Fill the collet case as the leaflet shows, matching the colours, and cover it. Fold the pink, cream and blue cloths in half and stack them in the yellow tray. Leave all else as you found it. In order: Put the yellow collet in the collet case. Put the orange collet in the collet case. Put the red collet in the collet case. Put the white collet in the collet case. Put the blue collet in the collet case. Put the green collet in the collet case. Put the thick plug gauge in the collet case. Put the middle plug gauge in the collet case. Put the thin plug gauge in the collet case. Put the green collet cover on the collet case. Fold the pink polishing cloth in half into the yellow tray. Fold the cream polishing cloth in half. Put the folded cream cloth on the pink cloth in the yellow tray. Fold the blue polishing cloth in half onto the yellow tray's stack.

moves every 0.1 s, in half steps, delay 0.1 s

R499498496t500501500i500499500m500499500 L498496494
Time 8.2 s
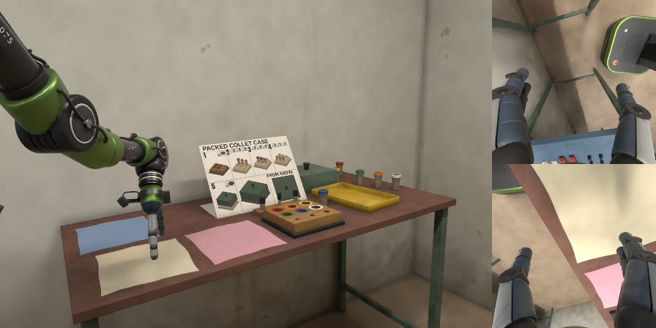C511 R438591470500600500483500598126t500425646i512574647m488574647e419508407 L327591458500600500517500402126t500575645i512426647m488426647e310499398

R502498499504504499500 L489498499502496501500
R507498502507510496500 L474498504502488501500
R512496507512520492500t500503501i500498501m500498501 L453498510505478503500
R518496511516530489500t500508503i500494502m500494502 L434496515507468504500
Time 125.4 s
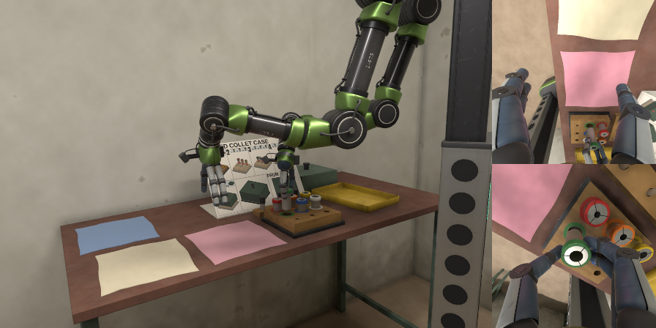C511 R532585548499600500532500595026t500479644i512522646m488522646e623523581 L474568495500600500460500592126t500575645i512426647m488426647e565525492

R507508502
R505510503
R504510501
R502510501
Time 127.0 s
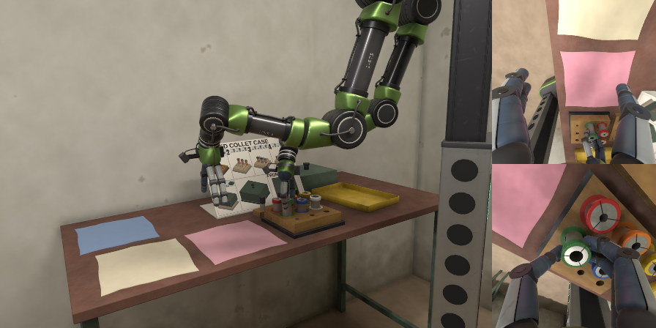C511 R532595549500600500532500595026t500479644i512522646m488522646e622523581 L474568495500600500460500592126t500575645i512426647m488426647e565525492

R504510501
R502508501
R502506501
R502506501
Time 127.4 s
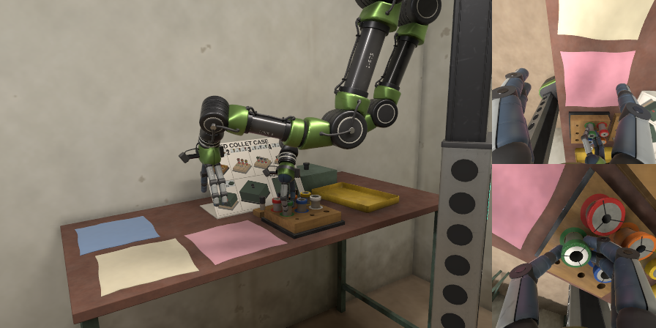C511 R532597549500600500532500595026t500479644i512522646m488522646e622523581 L474568495500600500460500592126t500575645i512426647m488426647e565525492

hold
R504502501
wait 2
R502502501t500508498i500492498m500493498
Rt500502500i500498500m500498500
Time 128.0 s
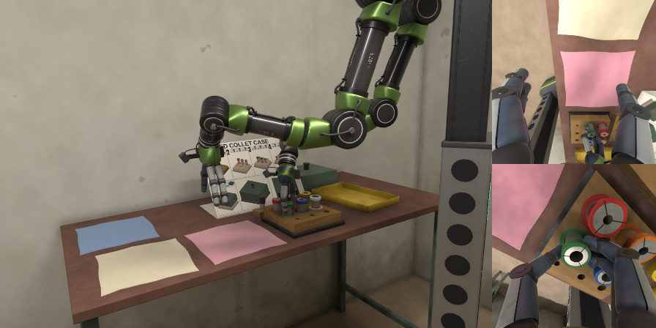C511 R532598549500600500532500595026t500479644i512522646m488522645e621523581 L474568495500600500460500592126t500575645i512426647m488426647e565525492

Rt500499500i500501500m500501500
Rt500498500i500503500m500503500
Rt500497500i500504500m500504500
Rt500496500i500505500m500505500
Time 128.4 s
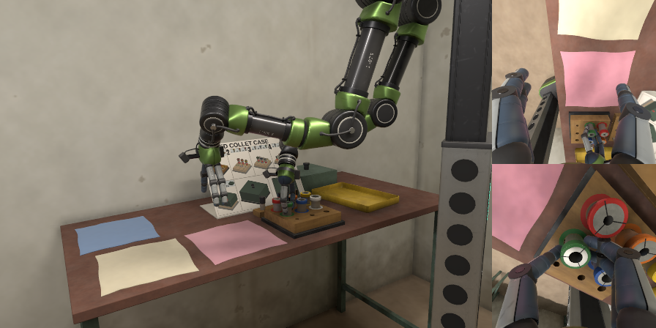C511 R532598549500600500532500595030t500477644i512523646m488523646e621523581 L474568495500600500460500592126t500575645i512426647m488426647e565525492

Rt500494500i500505500m500505500
Rt500493501m500504501
Rt500495501i500503501m500503501
R504498499t500498501
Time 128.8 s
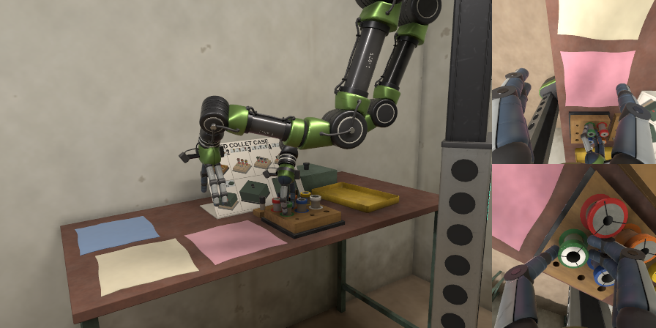C511 R532598549500600500532500595042t500470645i512528646m488528646e621523581 L474568495500600500460500592126t500575645i512426647m488426647e565525492

Ri500501500
hold
hold
R502480501
R501460502
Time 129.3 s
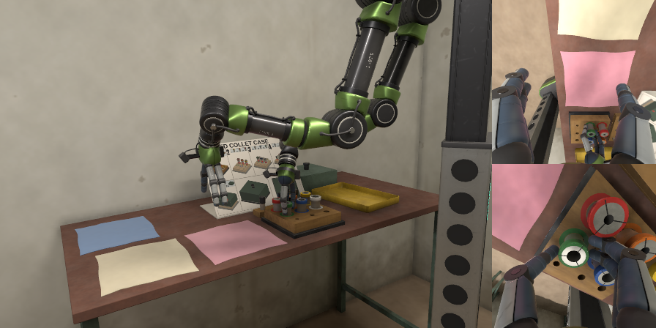C511 R532598548500600500532500595044t500469646i512529646m488529647e621523581 L474568495500600500460500592126t500575645i512426647m488426647e565525492

R497438509500502500500
R491428519500504500500t500501500
R479440542500510500500
R466460562500514500500m500499500
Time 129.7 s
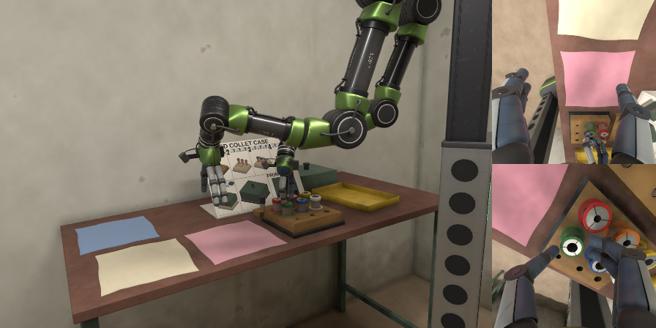C511 R531589550499600500533500594043t500469646i512530646m488529647e622523581 L474568495500600500460500592126t500575645i512426647m488426647e565525492

R454480578499516498500i500499500
R450492586500518500500t500501500i500500501
R449496588500518500500i500499500
R449498588502520499500i500500501
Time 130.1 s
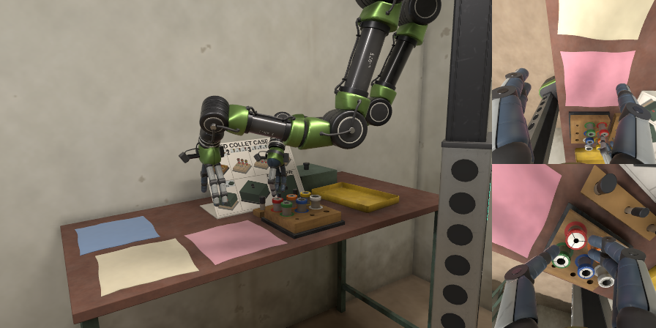C511 R524585562500600499542500591042t500470646i512529647m488529647e618522584 L474568495500600500460500592126t500575645i512426647m488426647e565525492

R449498588502520499500t500501500i500498500m500499500
R450502586500518500500i500499500
R459516573501516502500
R469532557501512502500
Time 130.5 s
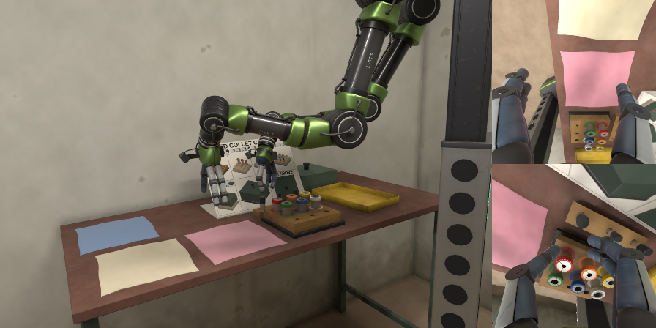C511 R515586576501600499551500586040t500471646i512528647m488528647e611518588 L474568495500600500460500592126t500575645i512426647m488426647e565525492

R481540535
R493542519
R500538506
R504534501
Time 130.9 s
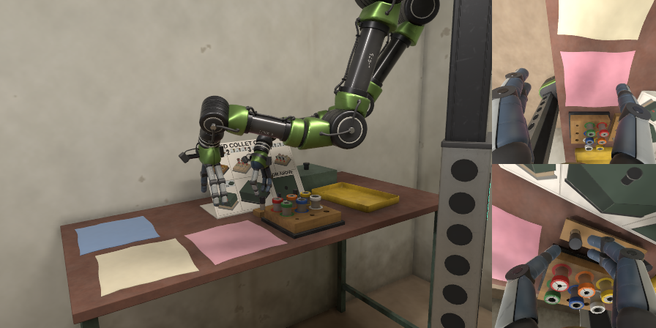C511 R512592582500600500555500584040t500471646i512528647m488528647e605515591 L474568495500600500460500592126t500575645i512426647m488426647e565525492

R504528499
R504524499
R502518499
R502514501
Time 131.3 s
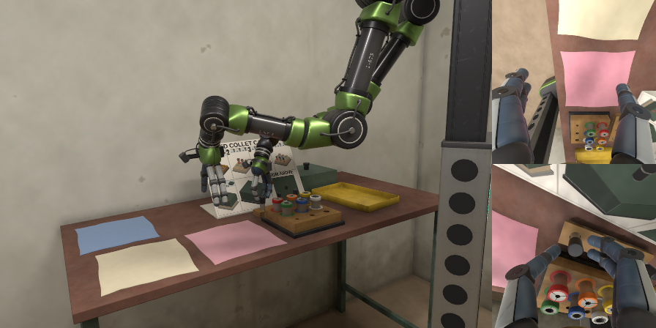C511 R512597582500600500555500584040t500471646i512528647m488528647e604514591 L474568495500600500460500592126t500575645i512426647m488426647e565525492

R502508501
hold
hold
hold
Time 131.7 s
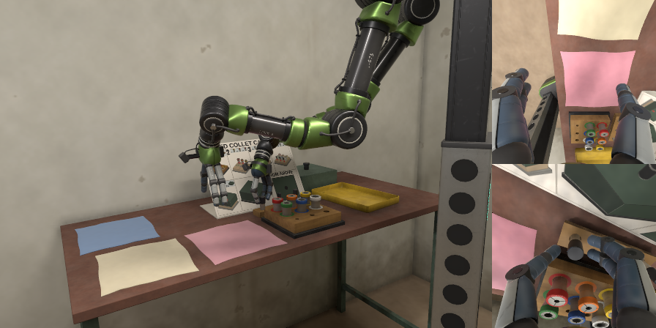C511 R512599582500600500555500584040t500471646i512528647m488528647e603513591 L474568495500600500460500592126t500575645i512426647m488426647e565525492

R504498499t500504500i500496500m500496500
R506498498t500506498i500495499m500496499
Rt500503500i500497500m500497500
Rt500503500i500498500m500498500
Rt500511497i500491498m500491498
Rt500502500i500497500m500497500
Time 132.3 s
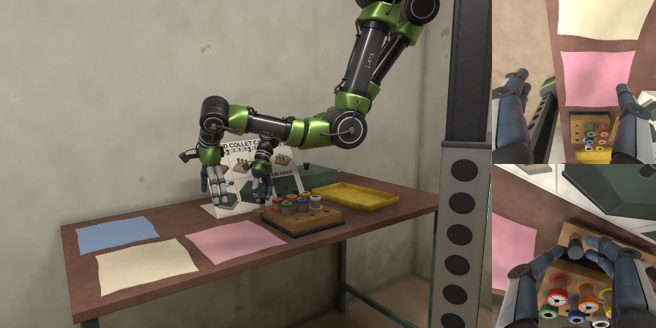C511 R512599582500600500555500584032t500475645i512524647m488524646e603514591 L474568495500600500460500592126t500575645i512426647m488426647e565525492

Rt500507498i500494499m500495499
Rt500512496i500490497m500490497
Rt500501500i500499500m500499500
Rt500506498i500494498m500494498
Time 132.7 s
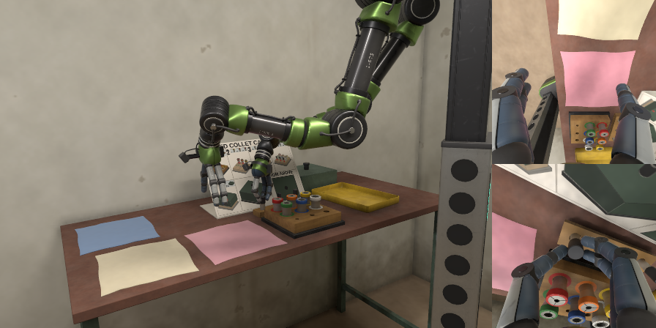C511 R512599582500600500555500584017t500484643i512518645m488518645e603514591 L474568495500600500460500592126t500575645i512426647m488426647e565525492

Rt500512495i500490496m500489496
Rt500516493i500487495m500487495
Rt500519491i500485494m500484494
Rt500519491m500483494
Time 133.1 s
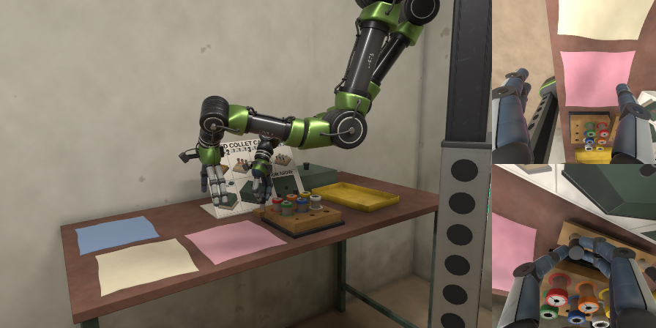C511 R512599582500600500555500584014t500485643i512516645m488517645e603514591 L474568495500600500460500592126t500575645i512426647m488426647e565525492

Rt500520491i500483494m500482493
hold
Rm500481493
hold
Rt500518491i500485494m500482493
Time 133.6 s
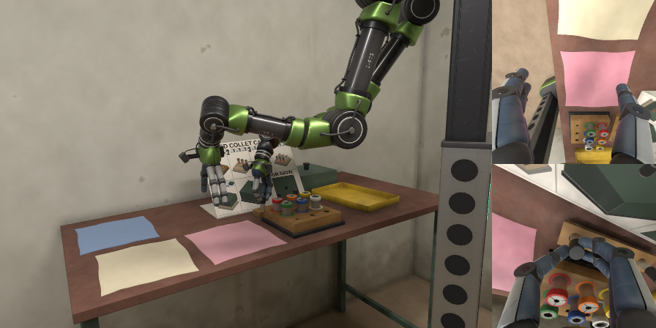C511 R512599582500600500555500584013t500486643i512515645m488517645e603514591 L474568495500600500460500592126t500575645i512426647m488426647e565525492

Rt500517492m500483494
Ri500486495m500484494
Rt500516493i500487495m500485494
R502496499t500512495i500490497m500488496
R502494499t500509497i500492498m500491497
R502488499t500507498i500494498m500492498
R504480501t500506498i500495498m500493498
R504472501t500504499i500497499m500495499
R504466501t500502499i500498499m500496498
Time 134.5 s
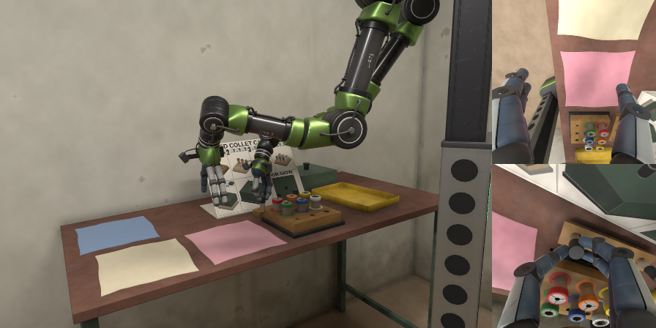C511 R512598582500600500555500584014t500485644i512515646m488517646e604514591 L473568495500600500460500592126t500575645i512426647m488426647e565525492

R502452501t500501500i500499500m500497499
R502432501t500501500i500501500m500498499
R504414501
R508402498
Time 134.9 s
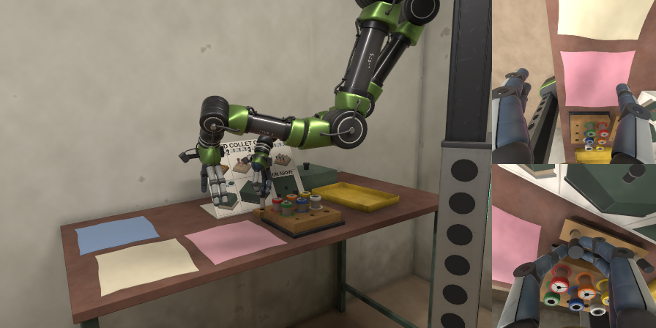C511 R512591582500600500555500584016t500483644i512516646m488517646e606516590 L474568495500600500460500592126t500575645i512426647m488426647e565525492

R522408489t500503499i500497499
R547430476499498498500t500497501i500501500m500502501
R502500501500500500500i500501501
hold
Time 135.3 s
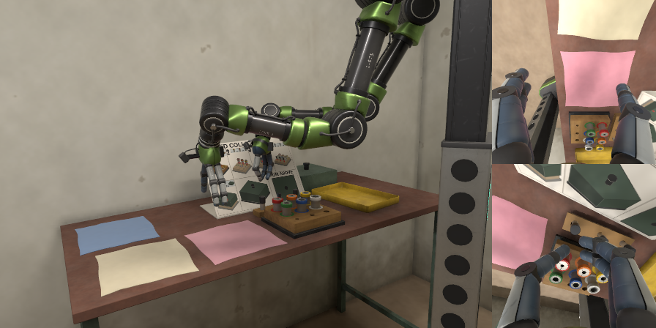C511 R514577580499600500555500584014t500485644i512516646m488516645e611518590 L474568495500600500460500592126t500575645i512426647m488426647e565525492

hold
hold
R501502502
Rt500498500i500502500m500502500
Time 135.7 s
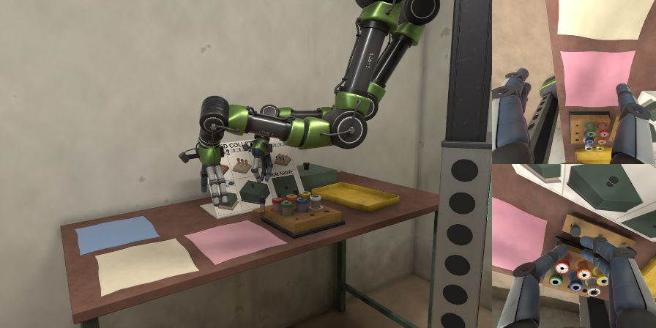C511 R512579581500600500555500584019t500482645i512518647m488518646e609517590 L473568495500600500460500592126t500575645i512426647m488426647e565525492

R504508501t500493500i500506500m500506500
R501522504t500498500i500502500m500502500
R499538504t500492500i500508500m500508500
R499552504
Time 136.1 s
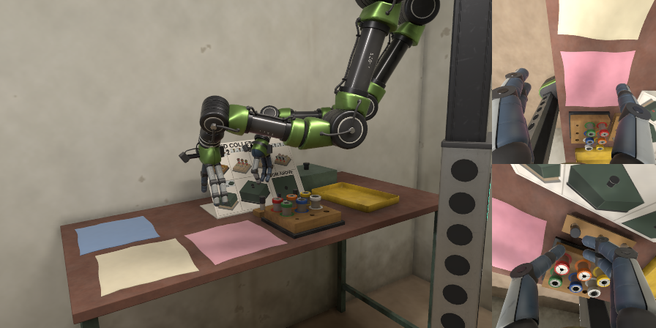C511 R512581582499600500555500584027t500477645i512521647m488521646e609517590 L474568495500600500460500592126t500575645i512426647m488426647e565525492

R501560502
R502560501
R504556501
R504550499500500500500
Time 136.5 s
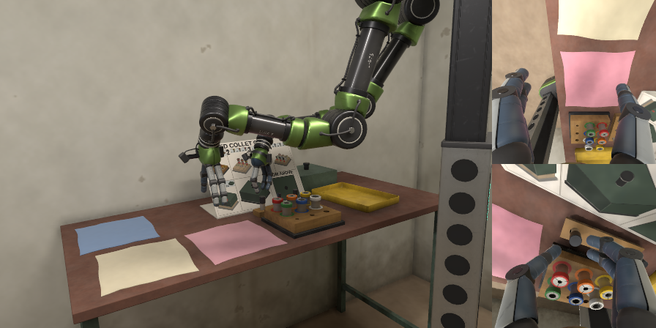C511 R512590582500600500555500584038t500472645i512527647m488527646e606516591 L473568495500600500460500592126t500575645i512426647m488426647e565525492

R504540499
R502530499
R502520501
R504514501
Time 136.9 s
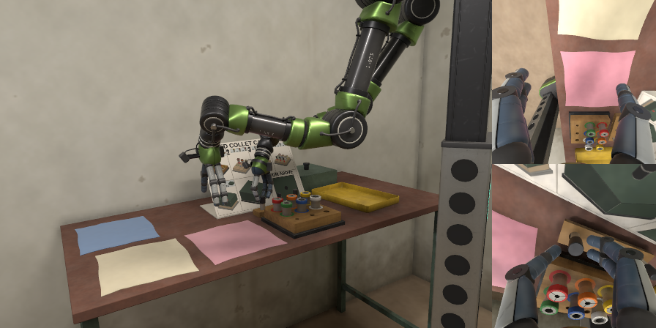C511 R512597582500600500555500584039t500472645i512527647m488527646e604514591 L474568495500600500460500592126t500575645i512426647m488426647e565525492

hold
hold
hold
Rt500501500i500498500m500499500
hold
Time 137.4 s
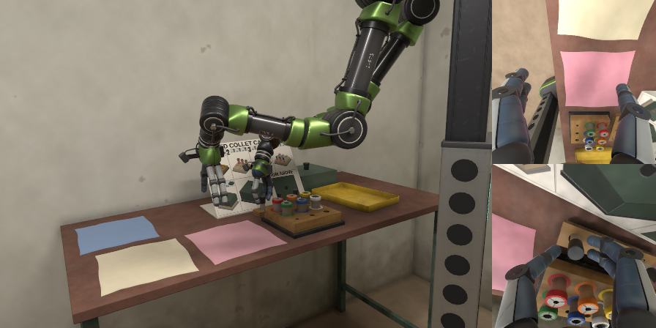C511 R512599582500600500555500584037t500472645i512526647m488527646e603514591 L474568495500600500460500592126t500575645i512426647m488426647e565525492

Ri500499500
Rt500502500i500498500m500499500
Rt500507498i500494498m500495499
Rt500500501i500499500m500500501
Rt500504499i500496499m500496499
Rt500502501i500499501m500497501
Rt500503500i500498500m500497500
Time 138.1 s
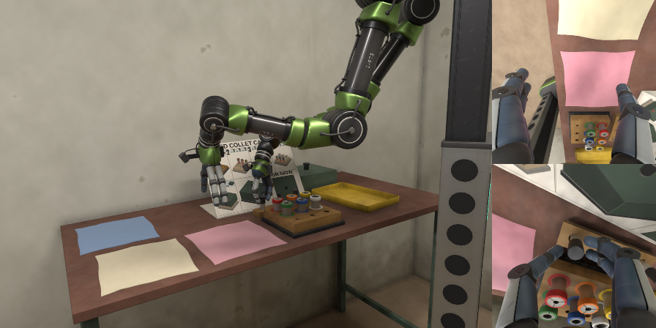C511 R512599582500600500555500584030t500476645i512522646m488524646e603514591 L474568495500600500460500592126t500575645i512426647m488426647e565525492

Rt500499501i500501501m500500501
Rt500502500i500498500m500498500
Rt500500501i500499500m500499500
Rt500502499m500498499
Rt500507498i500495499m500494499
Rt500501500i500499500m500499500
Rt500504499i500496499m500497499
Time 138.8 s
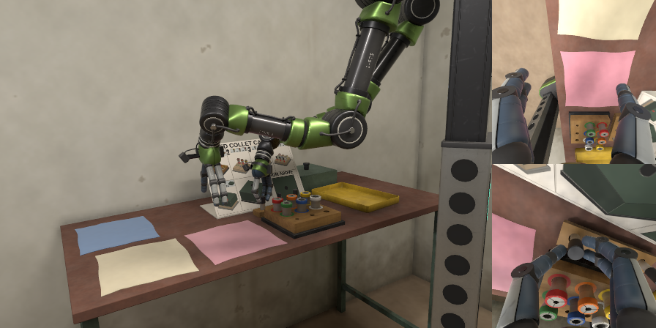C511 R512599582500600500555500584020t500481644i512519646m488519646e603514591 L474568495500600500460500592126t500575645i512426647m488426647e565525492

Rt500499501i500500501m500500501
Rt500504499i500496499m500496499
Rt500508497i500493498m500493498
Rt500511496i500490497m500490497
Ri500492497
Rt500510497
Ri500492498
hold
Rt500508497i500493498m500493498
Rt500507498m500494498
Rt500505498i500495498m500495498
hold
Rt500504499i500496499m500496499
Rt500506497i500495498m500495498
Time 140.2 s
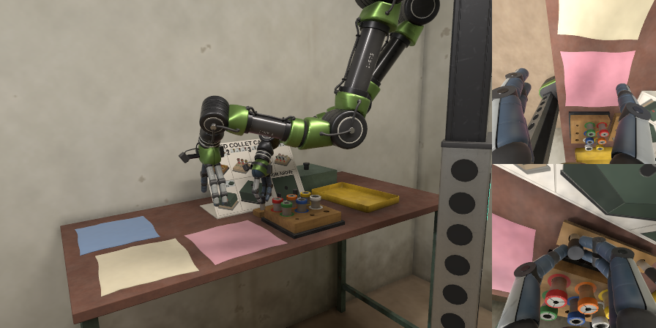C511 R512599582500600500555500584015t500484644i512516646m488516646e603514591 L474568495500600500460500592126t500575645i512426647m488426647e565525492

Rt500510496i500492497m500492497
hold
Ri500491497
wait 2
R502494499
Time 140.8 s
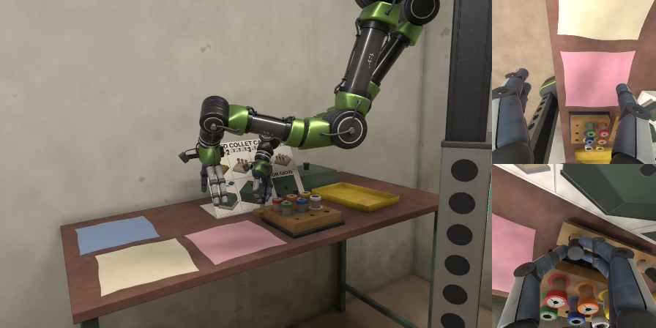C511 R512599582500600500555500584015t500484644i512516646m488516646e603514591 L474568495500600500460500592126t500575645i512426647m488426647e565525492

R502490499
R502484499
R504476501
R504470501
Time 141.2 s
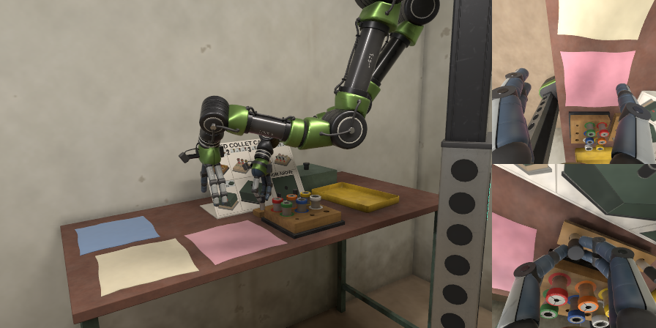C511 R512598582500600500555500584015t500484644i512516646m488516646e603514591 L474568495500600500460500592126t500575645i512426647m488426647e565525492

R504460501
R502442501
R502422501
R504406499
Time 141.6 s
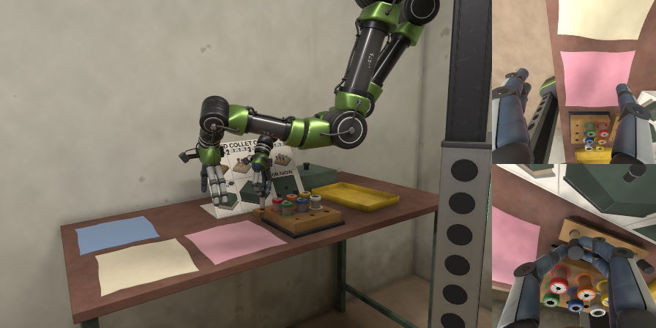C511 R512591582500600500555500584015t500484644i512516646m488516646e606515591 L474568495500600500460500592126t500575645i512426647m488426647e565525492

R513402494
R534416482500498500500
R559440468500496500500
R581466457500494500500
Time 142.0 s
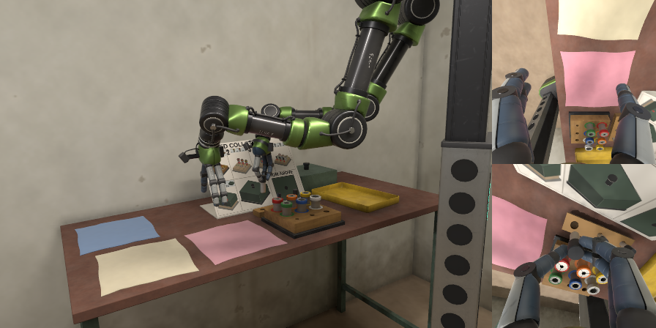C511 R514577580499600500554500584015t500484644i512516646m488516646e610518590 L473568495500600500460500592126t500575645i512426647m488426647e565525492

R592484452500494500500
R597494448499494498500
R597498446499494498500
R597498446499494498500
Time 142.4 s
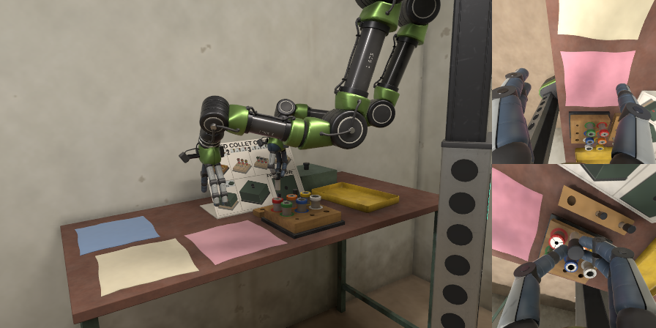C511 R529574573499600500552500586014t500484644i512516646m488516646e623524587 L474568495500600500460500592126t500575645i512426647m488426647e565525492

R597498446500494500500
R599498446500494500500
R599498448500494500500
R599498448499494498500
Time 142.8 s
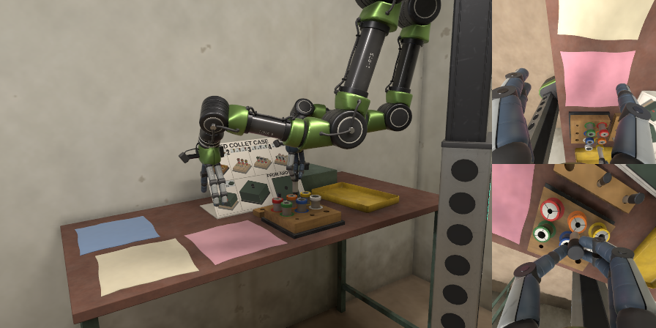C511 R544574564499600500549500587014t500484644i512516646m488516646e637527586 L474568495500600500460500592126t500575645i512426647m488426647e565525492

R597498446499494498500
R597500446499494498500
R592508450500494500500
R572528462
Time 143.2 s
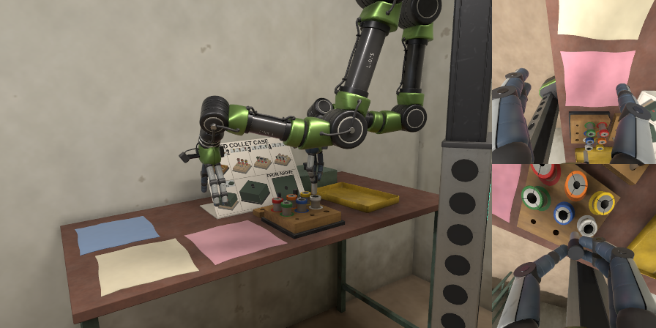C511 R559575555500600500546500589014t500484644i512516646m488516646e650529586 L474568495500600500460500592126t500575645i512426647m488426647e565525492

R547550476
R524558489
R512552497
R504532501
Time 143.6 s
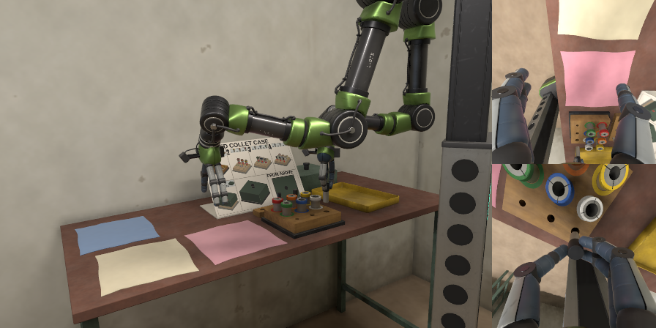C511 R567582551500600501545500590014t500484644i512516646m488516646e658529588 L474568495500600500460500592126t500575645i512426647m488426647e565525492

hold
R504504501
hold
hold
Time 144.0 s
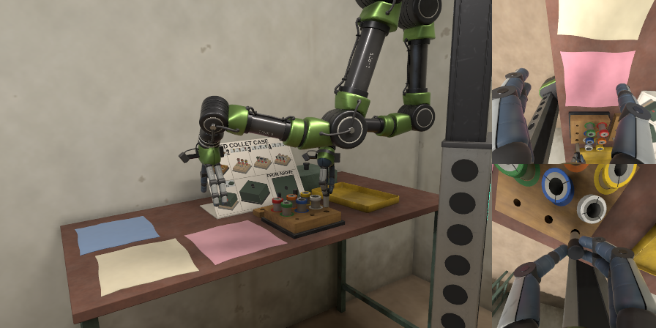C511 R567585551500600500545500590014t500484644i512516646m488516646e658529588 L473568495500600500460500592126t500575645i512426647m488426647e565525492

R502498499
R502500499
R502504501
R504510501
R504512501
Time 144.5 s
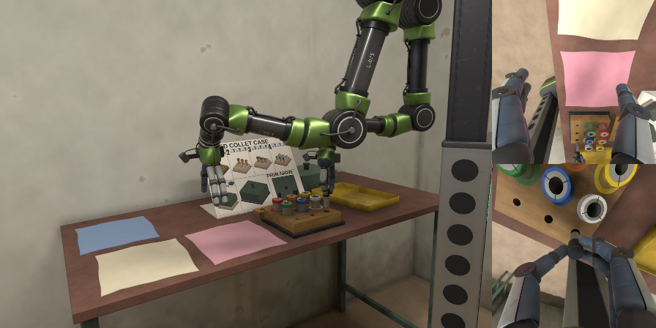C511 R567586551500600500545500590014t500484644i512516646m488516646e659529588 L474568495500600500460500592126t500575645i512426647m488426647e565525492

R504514501
R504514501
R502514501
R502512501
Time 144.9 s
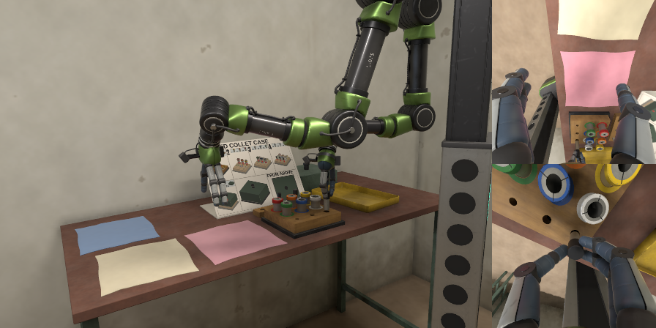C511 R567588551500600500545500590014t500484644i512516646m488516646e659529588 L474568495500600500460500592126t500575645i512426647m488426647e565525492

R502512501
R502512501
R502514501
R502514499
